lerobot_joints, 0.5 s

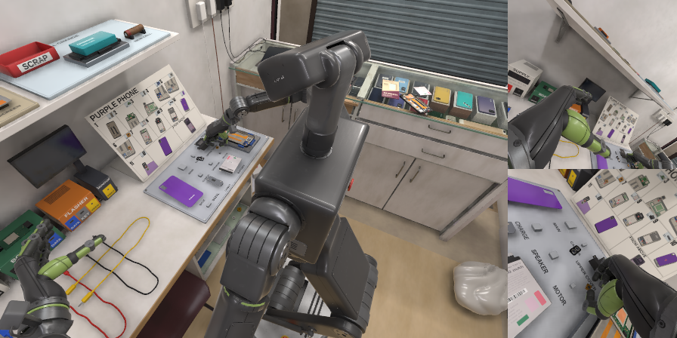R joints 54 61 -67 112 54 -53 27, 481 -222 8, 2 0 -100, 89 46 2, 9, tips 18 30 106, 18 64 108, 6 44 74, -10 40 66, -21 39 60. L joints -6 47 51 115 109 -68 45, 386 375 309, 29 -94 -17, -95 -28 -11, 96, tips 15 12 123, 21 -106 124, 4 -106 125, -13 -107 122, -28 -104 102. Torso joints 445. Base. Camera -57 413 773, 33 -58 -75, -88 -48 -1
{"right_j1.pos": 53.8, "right_j2.pos": 61.1, "right_j3.pos": -67.3, "right_j4.pos": 112.4, "right_j5.pos": 54.1, "right_j6.pos": -52.9, "right_j7.pos": 26.9, "right_grip.pos": 9, "right_thumb_x.pos": 17.9, "right_thumb_y.pos": 29.8, "right_thumb_z.pos": 106.2, "right_index_x.pos": 17.9, "right_index_y.pos": 64.1, "right_index_z.pos": 107.9, "right_middle_x.pos": 6.1, "right_middle_y.pos": 43.6, "right_middle_z.pos": 73.8, "right_ring_x.pos": -9.8, "right_ring_y.pos": 40.4, "right_ring_z.pos": 66.3, "right_little_x.pos": -21.1, "right_little_y.pos": 38.8, "right_little_z.pos": 59.9, "left_j1.pos": -5.6, "left_j2.pos": 47.2, "left_j3.pos": 50.6, "left_j4.pos": 114.5, "left_j5.pos": 109.1, "left_j6.pos": -68.1, "left_j7.pos": 44.7, "left_grip.pos": 100, "left_thumb_x.pos": 15.0, "left_thumb_y.pos": 12.0, "left_thumb_z.pos": 123.1, "left_index_x.pos": 21.1, "left_index_y.pos": -105.7, "left_index_z.pos": 124.2, "left_middle_x.pos": 4.0, "left_middle_y.pos": -106.2, "left_middle_z.pos": 125.3, "left_ring_x.pos": -12.6, "left_ring_y.pos": -106.9, "left_ring_z.pos": 121.5, "left_little_x.pos": -28.2, "left_little_y.pos": -104.4, "left_little_z.pos": 102.2, "t1.pos": 444.5, "forward.pos": 0.0, "left.pos": 0.0, "turn_left.pos": 0.0}

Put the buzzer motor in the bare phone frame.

{"right_j1.pos": 52.4, "right_j2.pos": 60.4, "right_j3.pos": -67.7, "right_j4.pos": 111.5, "right_j5.pos": 52.4, "right_j6.pos": -51.6, "right_j7.pos": 27.6, "right_grip.pos": 10, "right_thumb_x.pos": 17.9, "right_thumb_y.pos": 29.1, "right_thumb_z.pos": 107.0, "right_index_x.pos": 17.9, "right_index_y.pos": 63.8, "right_index_z.pos": 107.9, "right_middle_x.pos": 6.1, "right_middle_y.pos": 43.7, "right_middle_z.pos": 73.9, "right_ring_x.pos": -9.9, "right_ring_y.pos": 40.5, "right_ring_z.pos": 66.3, "right_little_x.pos": -20.8, "right_little_y.pos": 38.7, "right_little_z.pos": 59.9, "left_j1.pos": -5.6, "left_j2.pos": 47.2, "left_j3.pos": 50.6, "left_j4.pos": 114.5, "left_j5.pos": 109.1, "left_j6.pos": -68.1, "left_j7.pos": 44.7, "left_grip.pos": 100, "left_thumb_x.pos": 15.0, "left_thumb_y.pos": 11.9, "left_thumb_z.pos": 123.1, "left_index_x.pos": 21.1, "left_index_y.pos": -105.6, "left_index_z.pos": 124.2, "left_middle_x.pos": 4.0, "left_middle_y.pos": -106.2, "left_middle_z.pos": 125.3, "left_ring_x.pos": -12.6, "left_ring_y.pos": -106.9, "left_ring_z.pos": 121.5, "left_little_x.pos": -28.2, "left_little_y.pos": -104.4, "left_little_z.pos": 102.2, "t1.pos": 444.5, "forward.pos": 0.0, "left.pos": 0.0, "turn_left.pos": 0.0}
